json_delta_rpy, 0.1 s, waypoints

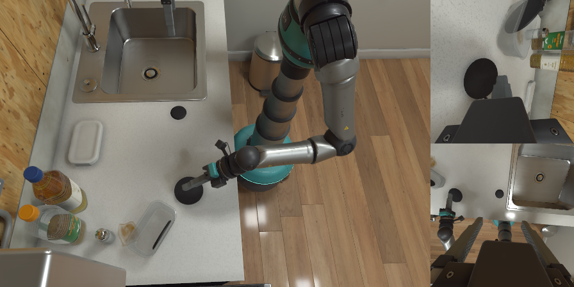R 396 63 421, 0 0 -100, 0 -100 0, 80. L 379 388 56, 78 15 -60, 59 11 80, 0. Camera 323 687 984, -4 -43 -90, -100 4 2

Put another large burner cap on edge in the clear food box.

{"right": {"position": {"x": 0.2, "y": 0.0, "z": 0.2}}, "left": {"position": {"x": 0.6, "y": -1.3, "z": -5.0}, "rotation": {"roll": 0.2, "pitch": -0.1, "yaw": -0.1}}}
